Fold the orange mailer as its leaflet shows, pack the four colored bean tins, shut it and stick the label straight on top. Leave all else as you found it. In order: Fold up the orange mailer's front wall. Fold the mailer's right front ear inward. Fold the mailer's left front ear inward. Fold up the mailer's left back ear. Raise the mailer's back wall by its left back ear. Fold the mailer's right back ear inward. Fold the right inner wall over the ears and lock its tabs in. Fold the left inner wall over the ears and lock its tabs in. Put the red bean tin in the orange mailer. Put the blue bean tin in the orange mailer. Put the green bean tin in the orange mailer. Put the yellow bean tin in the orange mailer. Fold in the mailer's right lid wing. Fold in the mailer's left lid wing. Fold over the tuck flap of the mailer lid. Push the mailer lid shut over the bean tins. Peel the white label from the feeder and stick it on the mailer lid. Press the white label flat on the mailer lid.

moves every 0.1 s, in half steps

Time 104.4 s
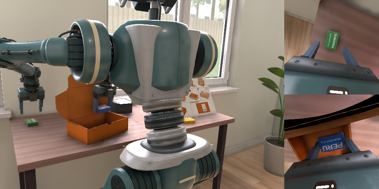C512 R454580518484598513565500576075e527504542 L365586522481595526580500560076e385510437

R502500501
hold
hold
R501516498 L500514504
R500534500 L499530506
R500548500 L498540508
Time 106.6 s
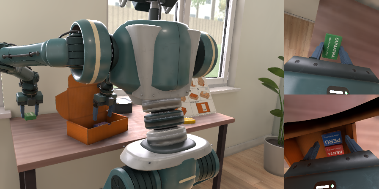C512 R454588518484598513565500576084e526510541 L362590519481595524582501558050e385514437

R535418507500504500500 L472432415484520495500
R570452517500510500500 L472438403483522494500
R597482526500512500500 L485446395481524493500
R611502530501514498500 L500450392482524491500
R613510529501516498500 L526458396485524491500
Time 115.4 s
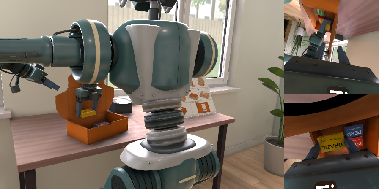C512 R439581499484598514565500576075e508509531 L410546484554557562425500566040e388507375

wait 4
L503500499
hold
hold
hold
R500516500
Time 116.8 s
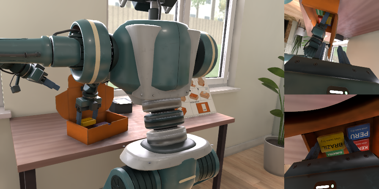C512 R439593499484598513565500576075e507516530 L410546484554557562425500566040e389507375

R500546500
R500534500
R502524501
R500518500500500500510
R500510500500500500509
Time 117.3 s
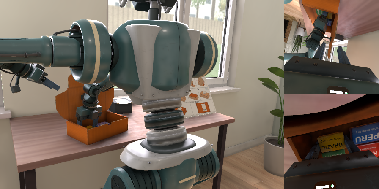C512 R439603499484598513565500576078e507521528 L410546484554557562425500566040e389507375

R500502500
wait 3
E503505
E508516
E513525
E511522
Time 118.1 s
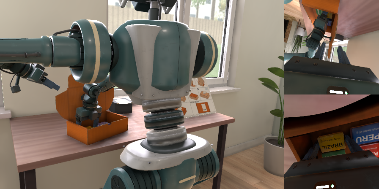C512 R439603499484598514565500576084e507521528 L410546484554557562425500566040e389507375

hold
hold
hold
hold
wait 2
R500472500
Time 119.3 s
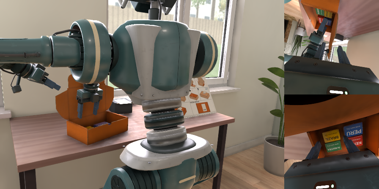C512 R442580499486598512568500573069e510508533 L412547485554557562425500566040e388507376

R588454524481530485500 L522508525
R603470529476536481500
R607476534475538480500
R605476538474538482500
R603474541472540484500
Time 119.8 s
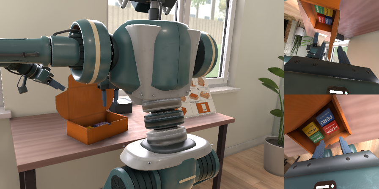C512 R468570508503600493588501548047e534505544 L414548488554557562425500566040e386507379

R597472546470540487500
R588468552469542489500
R576464559468542490500
R558458564468542493500
R540452569467542495500
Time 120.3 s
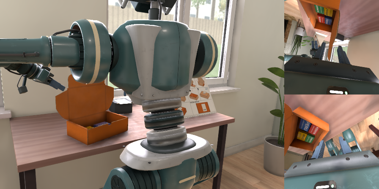C512 R491560523503593463600501509047e564506547 L415548488554557562425500566040e386507379

R514446572468540497500
R488442574468542500500
R460442570471542504500
R436446565472542505500e459494506
R415460561473540508500e442500507
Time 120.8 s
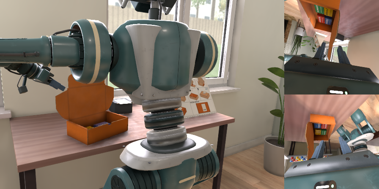C512 R485545542482578440595499470047e564505547 L415548488554557562425500566040e386506379

R400478555475540512500e432510504
R392504545477540513500
R395524537478540514500
R416534528484532513500
R442532518490522510500
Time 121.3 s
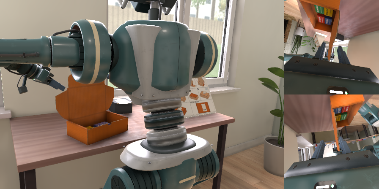C512 R459546554452560436579499439047e547512547 L414548488554557562425500566040e386507379

R468520507496512507500
R491508503
hold
hold
hold
hold
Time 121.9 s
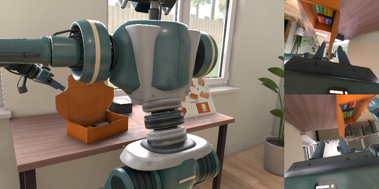C512 R455548555447557438576500435047e545514546 L414548488554557562425500566040e386507379

R498520496 L508512510
R496544495 L514524519
R495560494 L518532527
R496566492 L521536529499498502500e485500536
R496566492 L521538529
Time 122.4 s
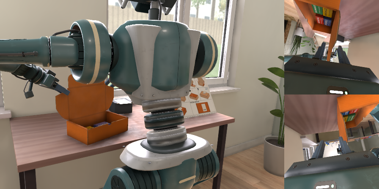C512 R454560554447557438576500435047e544520545 L418554494554557562424500566040e384508386

R496560492 L520534528500500500460
R496536495 L519528522
R498512499 L515518517
L509508508
hold
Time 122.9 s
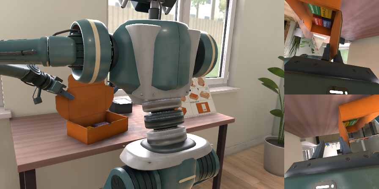C512 R453569553447557438576500435047e543524544 L423561499554557562425500566007e382509393

hold
hold
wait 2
L497500501
hold
L497498501
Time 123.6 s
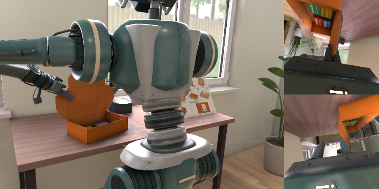C512 R453568553447557438576500435047e543524544 L423561499554557562424500566002e382509393

hold
hold
R516498487
R531498473
R532498466
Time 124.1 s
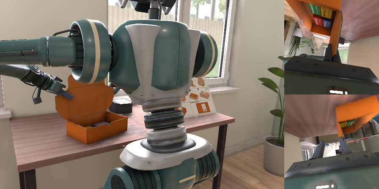C512 R455568551447557438576500435047e549524545 L422561499554557562424500566002e382509393

R523500462
R515500457e538496501
R507500454e528494502 L498500503
R498500453
R490500454
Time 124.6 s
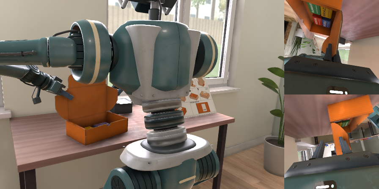C512 R460568540447558438576500435047e558523545 L423561499555557561426500567002e382510393

R483500457
R479500464500500500487
R476500471
R472500481499500502477
R473500489
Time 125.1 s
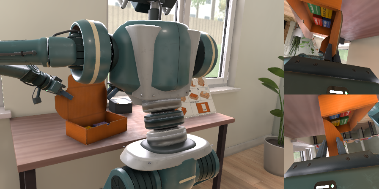C512 R455568531447558438576500435026e556524545 L422561499554557562424500566002e382509393

R477500491500500500474
R481500492
R487502494
hold
R492502494
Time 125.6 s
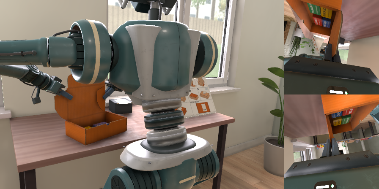C512 R453568531447558438576500435005e553524545 L422561499554557562425500566002e382509392

hold
hold
L503498502500498500528
L499492497
L485472480
L467456463500500500535
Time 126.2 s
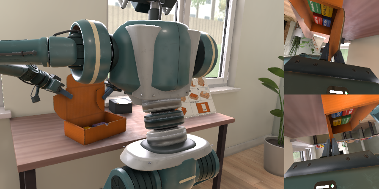C512 R452568530447558438576500435004e552524545 L420558497553557562424500565021e383509390

L450446459
L438446467
L427472497
L425506524
L455550527
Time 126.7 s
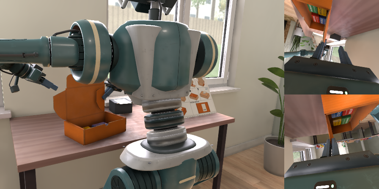C512 R452568530447558438576500435004e552524545 L403549493554557562424500566047e384507385

L487580515e490508529
L504586505
L510570500
L521540487
L531512475
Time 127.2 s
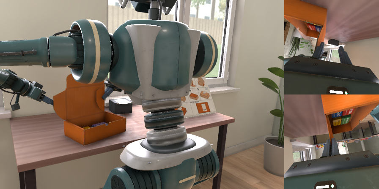C512 R452568530447558438576500435004e552524545 L404567494554557562425500566047e383510389

L536500476
L540498481
L546498490
L549498499
L548498508
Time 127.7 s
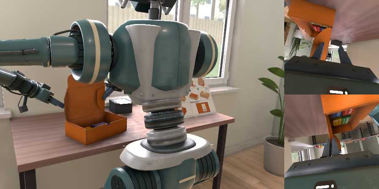C512 R452568530448558437578500437004e552524545 L414567490553558562424499565047e385510384

L543498515
L540498520
L536498525499500497487
L524500529
L511502530500500500473
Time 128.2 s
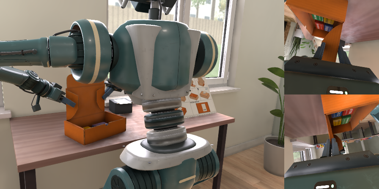C512 R452568531447558438576500435004e552524545 L424567495554557562424500565038e383511390

L505500528
L504500522500500500471
L504500515e496496517
L505500511e497494512
hold
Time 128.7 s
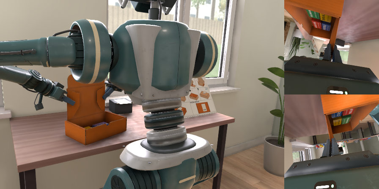C512 R452568531448558437577500436004e552524545 L424567499554558561425500566007e382510395

hold
hold
R495502494500502500516
hold
hold
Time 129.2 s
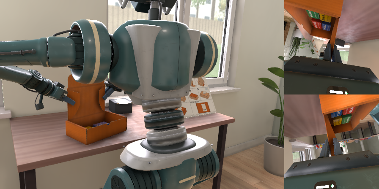C512 R452568530447558437577500436018e552524545 L424567500554558562425500566006e381510396

R498500499
hold
hold
hold
R502498501
R506498502499502502514
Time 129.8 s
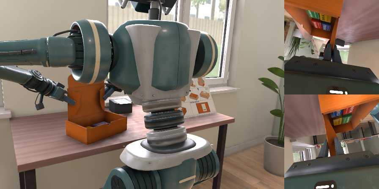C512 R452568530447558438576500435020e552524545 L424567500554558562424500565006e381510396

R513498502
R522498507500500500525
R527500514
R529500525500500500509
R527500535
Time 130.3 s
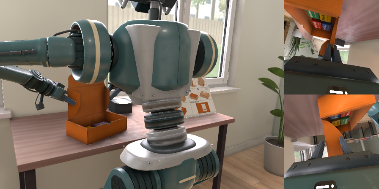C512 R457568533447557438576500435050e558524545 L424567500554558562425500566006e381510396

R525500546
R527500550
R511484544508500496496
R482452534522502486500
R459430521533504479500
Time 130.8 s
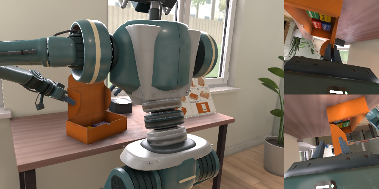C512 R462565545448561441576501435046e557519546 L424567500554557562424500566006e381510396

R453422516539504478500e448408508
R451430505537504477500
R444438486537504477500
R443456463535504478500
R442470446532504478500
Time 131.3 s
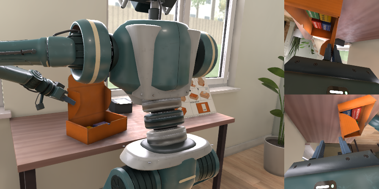C512 R446546544464589472574509434046e539497545 L424567500554557562424500565006e381510396

R443480437531504480500
R443482435528502480500
R443482435528502480500
R443482435528502480500
R450484442524502482500
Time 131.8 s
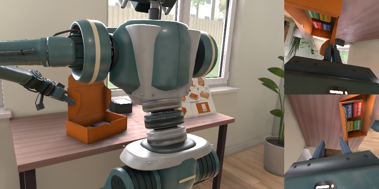C512 R430540526483598499575512435046e515483532 L424567500554557562424500565006e381510396

R460486456519502486500
R475492473513502492500
R491498489
hold
R502500501
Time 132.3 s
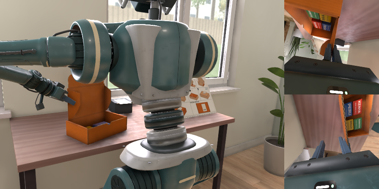C512 R424538519490599509575514435046e505481523 L424567500554557562424500565006e381510396

hold
hold
R513500487500496500500
R529500476500494500500
R531504475497496498500e519486511
